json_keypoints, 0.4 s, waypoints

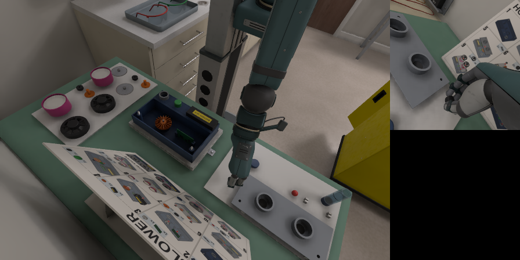R 248 -545 56, 0 0 -100, 30 -95 0, 7, tips 15 36 125, 25 58 125, 6 57 125. Base. Camera 244 -793 563, -29 50 -81, 82 57 6
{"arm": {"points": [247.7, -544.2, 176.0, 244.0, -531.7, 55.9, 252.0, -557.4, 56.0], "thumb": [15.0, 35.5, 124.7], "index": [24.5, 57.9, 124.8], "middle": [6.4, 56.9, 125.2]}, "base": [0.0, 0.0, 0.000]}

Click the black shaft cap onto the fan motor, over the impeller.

{"arm": {"points": [183.5, -536.4, 225.6, 181.8, -526.8, 105.6, 185.7, -546.4, 105.6], "thumb": [16.1, 49.7, 120.1], "index": [22.9, 51.3, 122.4], "middle": [5.8, 50.3, 122.5]}}
